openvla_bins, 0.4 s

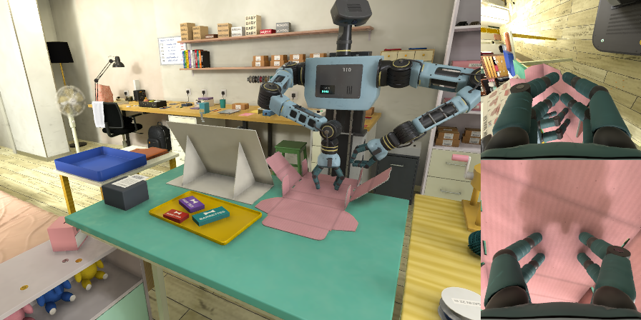R 342 97 1167, 3 95 32, 98 4 -20, 53, tips 18 -35 131, 19 34 131, -19 35 131, -19 -34 131. L 478 5 1230, -62 48 62, 60 80 -2, 3, tips 19 10 131, 19 -10 131, -19 -10 131, -19 7 130. Base. Camera 493, -3 -95 -32

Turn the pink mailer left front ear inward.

128 128 128 128 128 128 133 128 128 127 128 128 128 128 129 128 128 128 128 115 124 107 127 127 128 7 128 128 128 128 128 128 128 128 128 128 129 128 128 128 128
